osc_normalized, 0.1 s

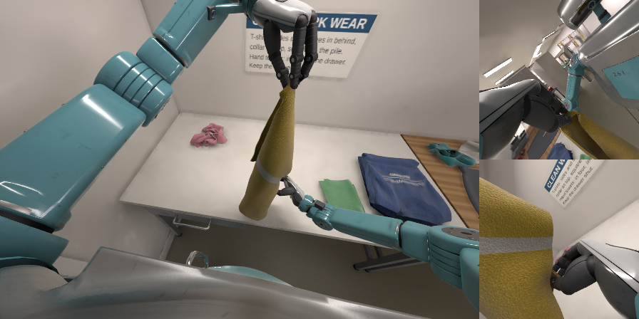R 427 -32 1011, -12 99 0, 99 12 0, 9, tips 15 35 124, 21 59 125, 4 59 125. L 413 -32 1403, -26 -33 -91, 56 71 -42, 0, tips 21 -35 125, 22 -51 126, 5 -45 124. Base. Head 10 50. Camera 100 13 1533, 63 11 -77, 18 -98 0

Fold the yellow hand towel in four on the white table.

[0.000, 0.000, 0.000, 0.000, 0.000, 0.000, 0.80, 0.000, 0.000, 0.000, 0.000, 0.000, 0.000, 0.000, 0.000, 0.000, 0.000, 0.000, 0.000, 0.000, 0.000, 0.000, 1.00, 0.000, 0.000, 0.000, 0.000, 0.000, 0.000, 0.000, 0.000, 0.000, 0.000, 0.000, 0.000, 0.000, 0.000]
